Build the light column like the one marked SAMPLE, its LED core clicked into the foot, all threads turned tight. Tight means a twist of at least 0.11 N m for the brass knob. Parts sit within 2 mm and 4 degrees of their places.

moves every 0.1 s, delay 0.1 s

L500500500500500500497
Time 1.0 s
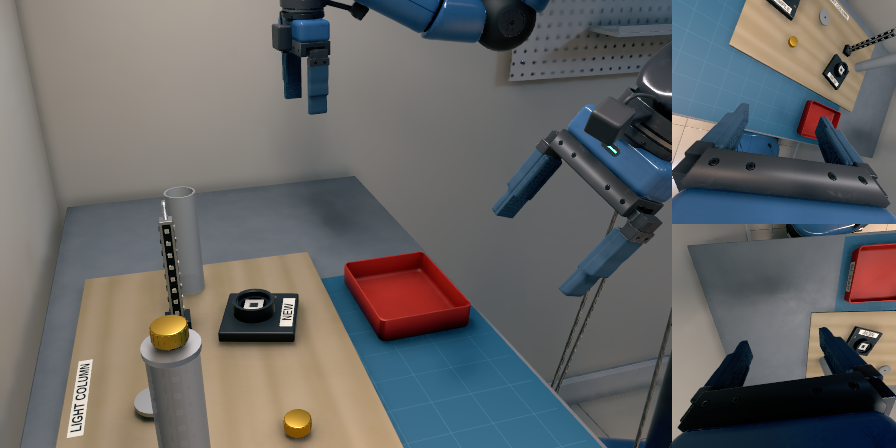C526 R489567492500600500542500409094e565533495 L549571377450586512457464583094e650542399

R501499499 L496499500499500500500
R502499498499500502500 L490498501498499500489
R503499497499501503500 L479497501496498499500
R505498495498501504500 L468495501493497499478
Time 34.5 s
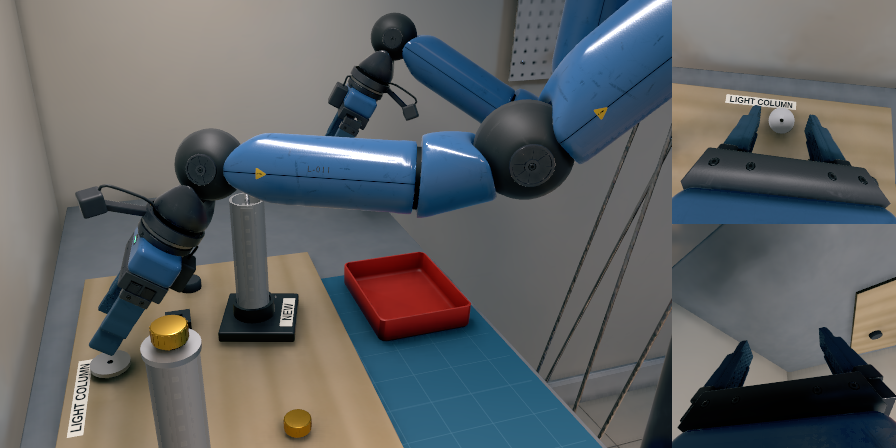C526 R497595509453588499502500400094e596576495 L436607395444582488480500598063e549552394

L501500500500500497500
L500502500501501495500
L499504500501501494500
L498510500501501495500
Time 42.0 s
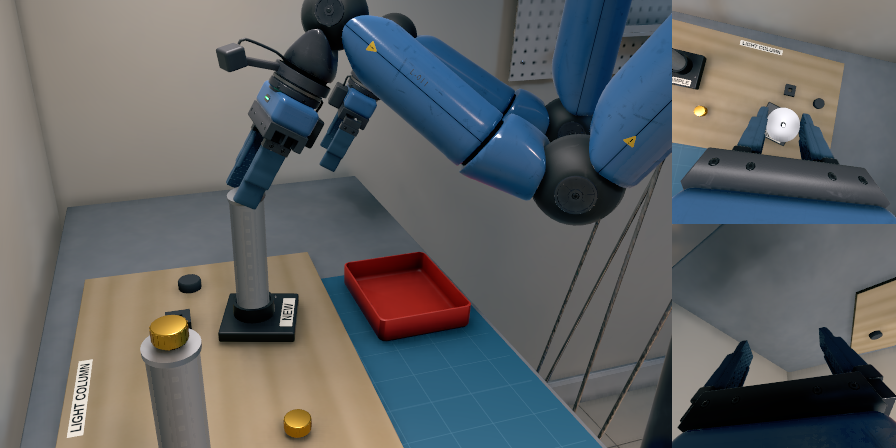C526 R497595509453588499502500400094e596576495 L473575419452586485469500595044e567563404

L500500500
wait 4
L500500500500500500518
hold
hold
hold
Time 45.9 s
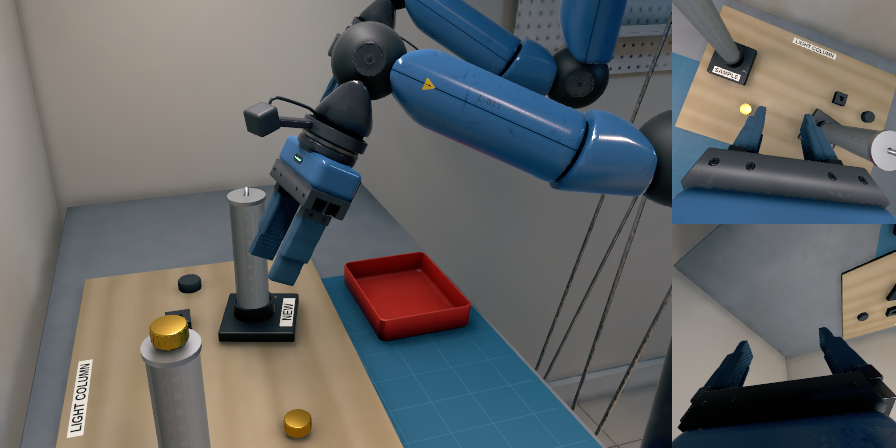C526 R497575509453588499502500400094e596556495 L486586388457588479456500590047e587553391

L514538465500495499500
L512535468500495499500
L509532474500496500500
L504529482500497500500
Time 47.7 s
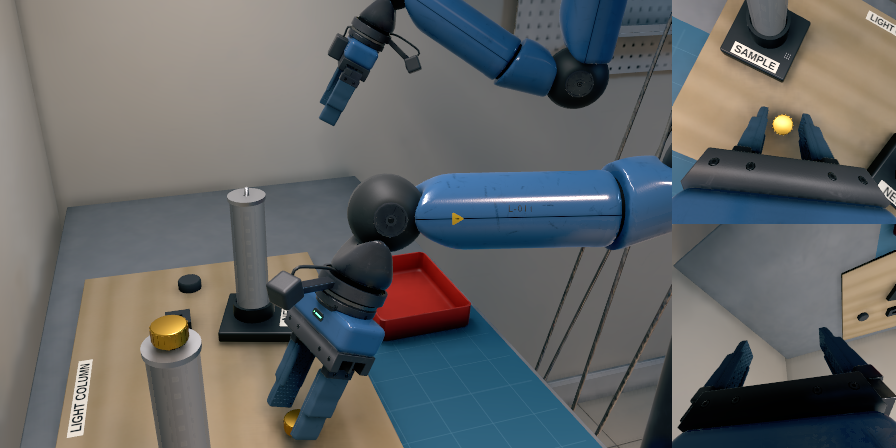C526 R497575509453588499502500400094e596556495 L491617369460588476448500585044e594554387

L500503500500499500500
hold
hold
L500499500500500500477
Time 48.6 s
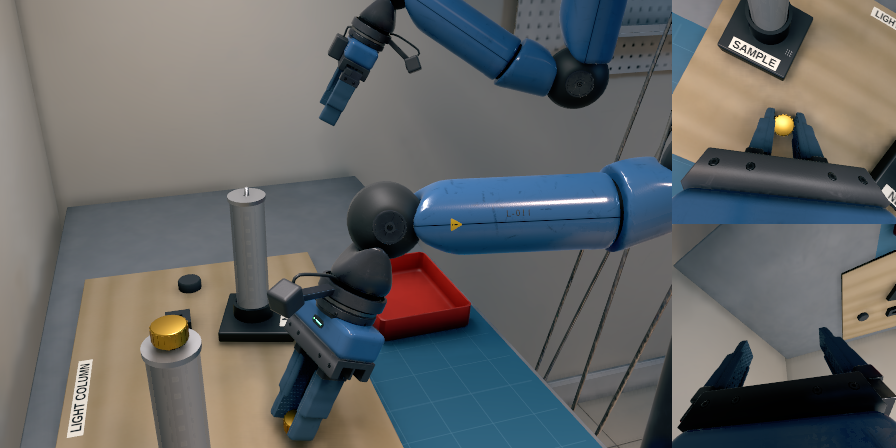C526 R498575509453588499502500400094e596556495 L491618369460588475447500585027e593554387

L500500500500500500493
L500500500500500500504
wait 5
L500495500
L500488500
L500477502500501500500
L499468505
L496464513500502500500
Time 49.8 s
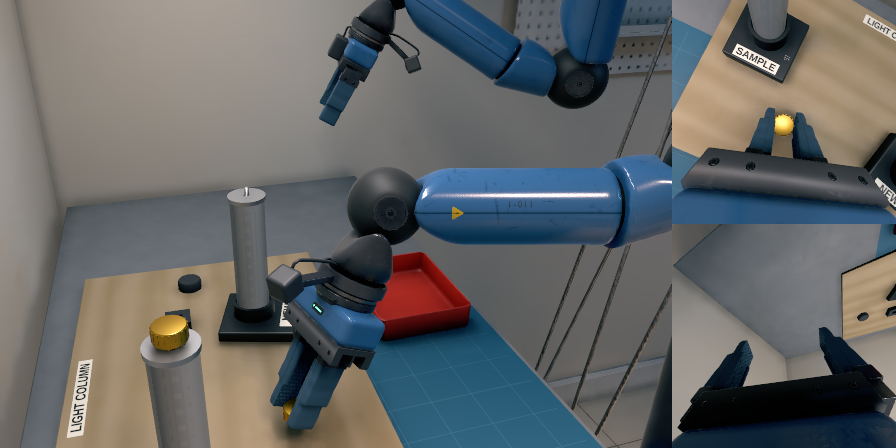C526 R497575509453588499502500400094e596556495 L491613369460588476448500585027e594554387

L493462522500503500500
L490462528500504500500
L489463530500505500500
L489464531500505499500
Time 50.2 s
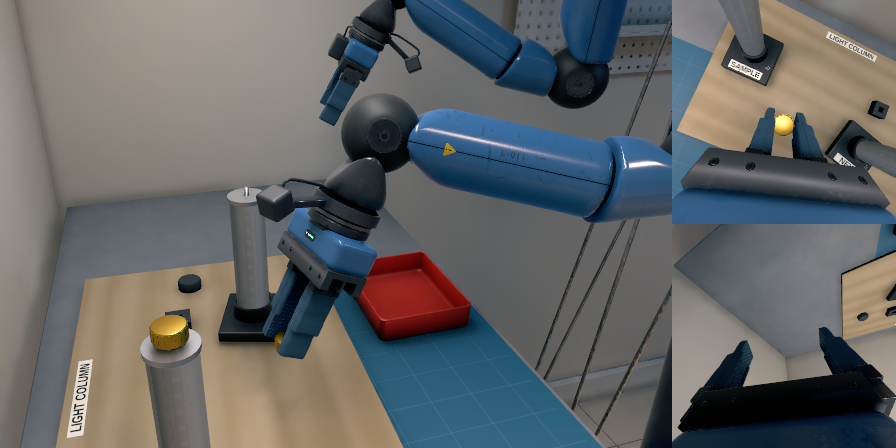C526 R498575509453588499502500400094e596556495 L488596378459588477452500588027e592554388

L489463532500505500500
L488465534500506500500
L488468536500506500500
L487471537500505500500
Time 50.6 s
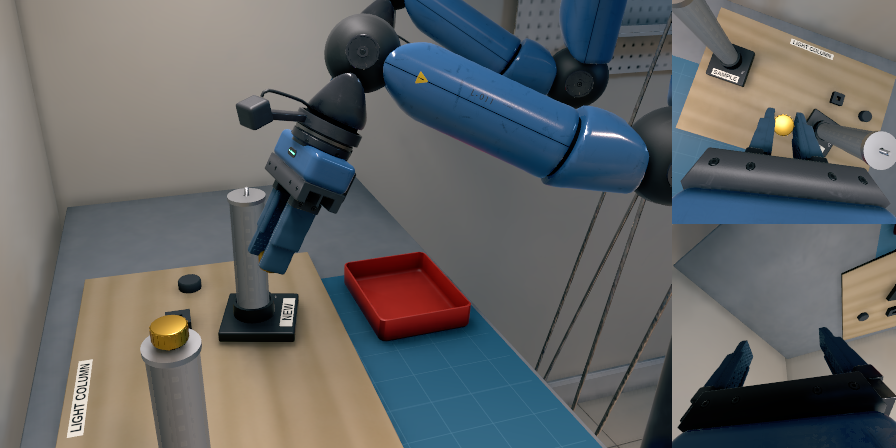C526 R497575509453588499502500400094e596556495 L483580393457588481459500591027e584552392

L487473539500505500500
L487475538500505500500
L488480535501504500500
L490490528501503500500
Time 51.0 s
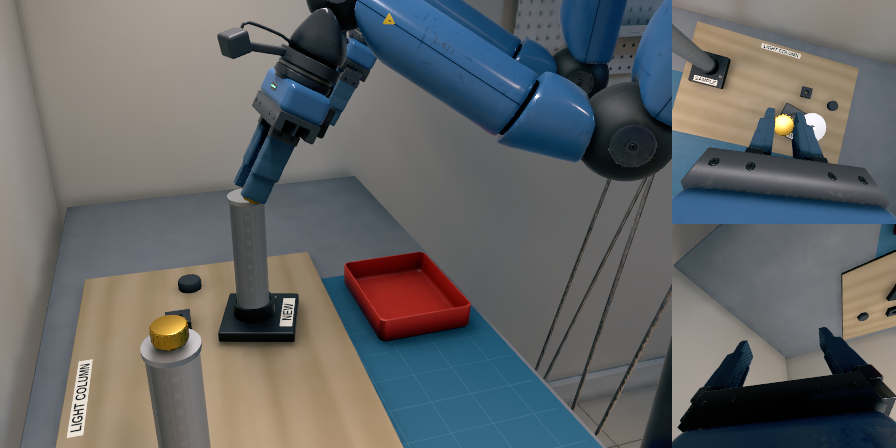C526 R497575509453588499502500400094e596556495 L477568409456588484467501594027e574548398

L493500520500503500500
L497506511
L500507503
L500504500
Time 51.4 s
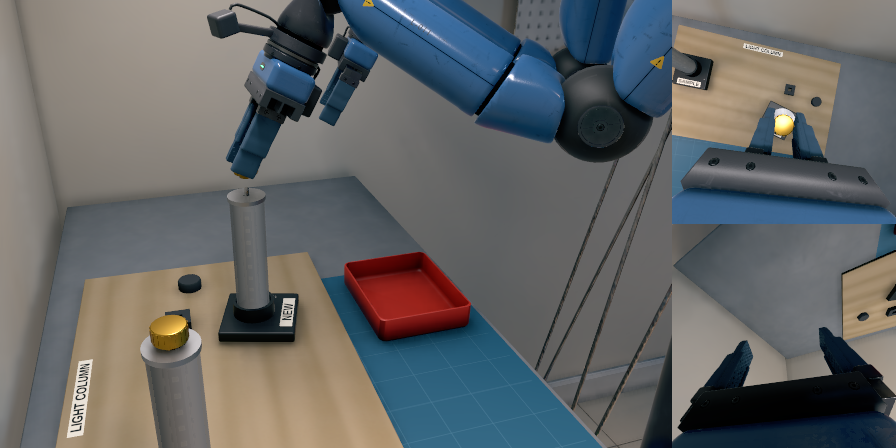C526 R497575509453588499502500400094e596556495 L474567419455588486470501595027e570545402

L500501499
hold
hold
hold
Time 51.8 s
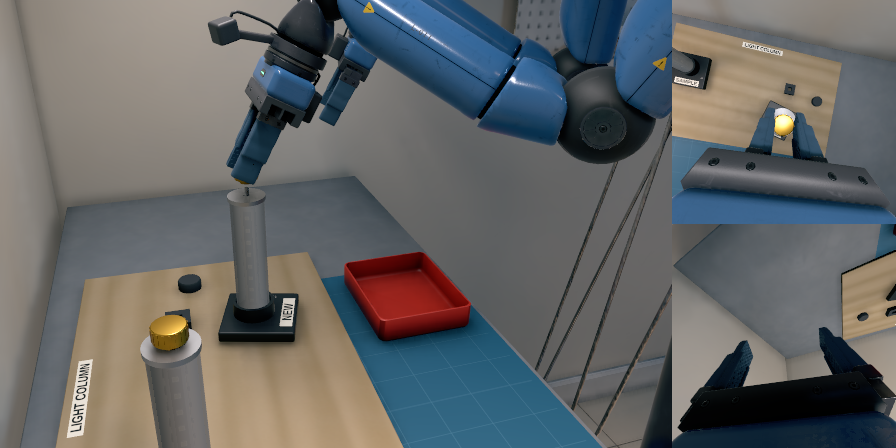C526 R497575509453588499502500400094e596556495 L474568419455588486470500595027e570545402

L500501500
L501502499
L501503499
L500504500
L500504500
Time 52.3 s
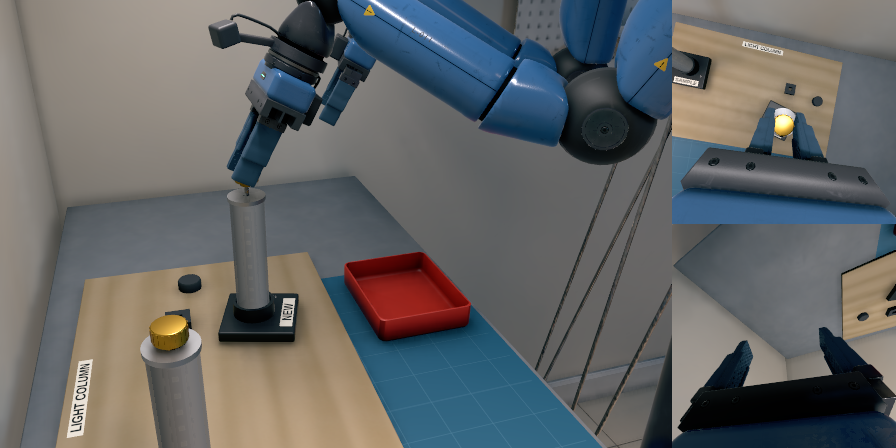C526 R497575509453588499502500400094e596556495 L474569419455588486470500595027e570546402

L500504500
L501504500
L500504500
L501503500
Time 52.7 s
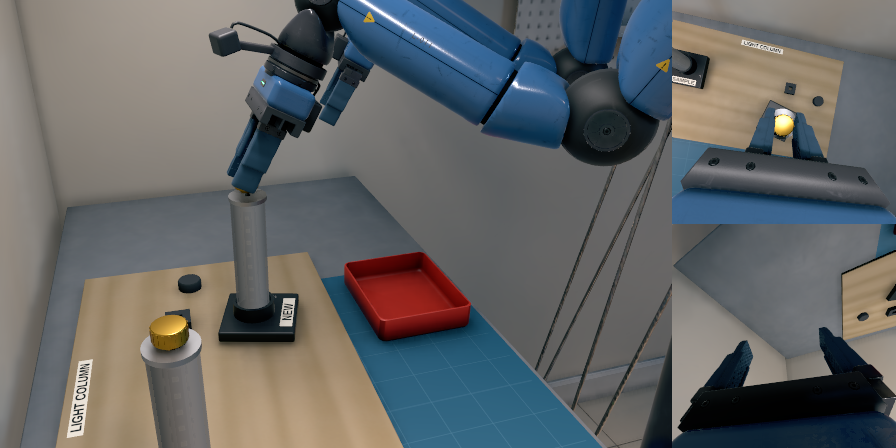C526 R497575509453588499502500400094e596556495 L474571419455588486470500595027e571546402

hold
hold
hold
hold
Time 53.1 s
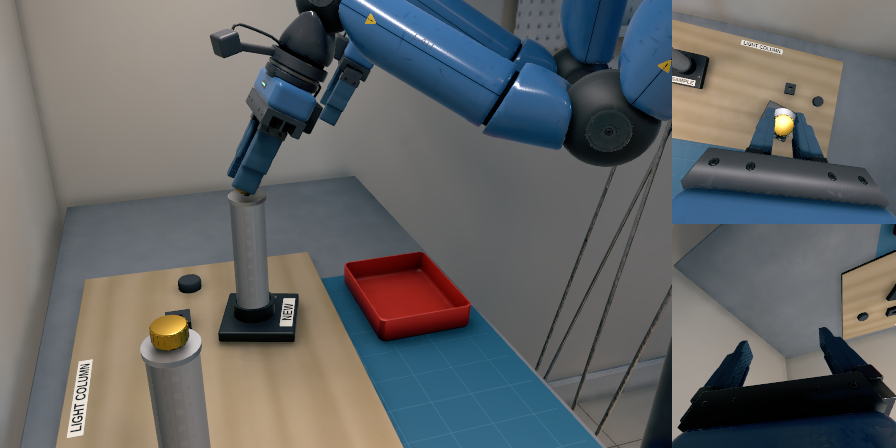C526 R498575509453588499502500400094e596556495 L474571419455588486470500595027e571546402

L500500500500500500500
hold
hold
hold
L500500500500500500510
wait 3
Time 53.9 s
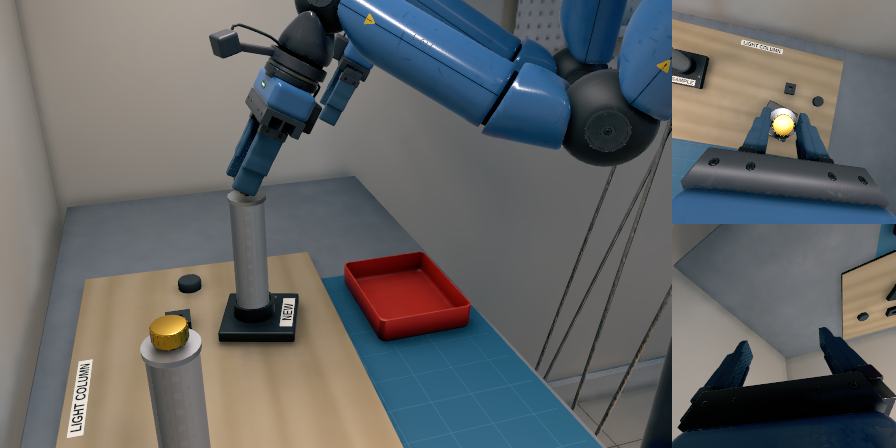C526 R498575509453588499502500400094e596556495 L473571419455588486470500595037e571546402

L501500500500500499500
L501502500501500496500
L501503500502500493500
L501502500503500491500
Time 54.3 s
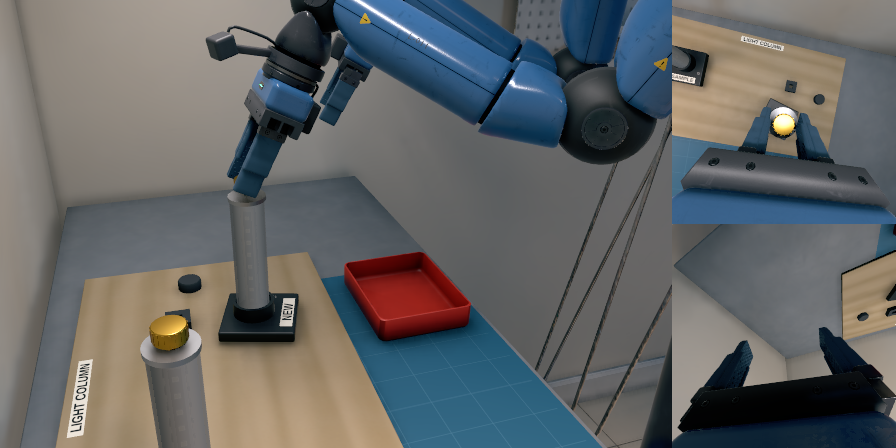C526 R498575509453588499502500400094e596556495 L474572419459590487470500595037e570545402

L502501500504500488500
L502501500505500485500
L502500500505500484500
L502500501505500485500
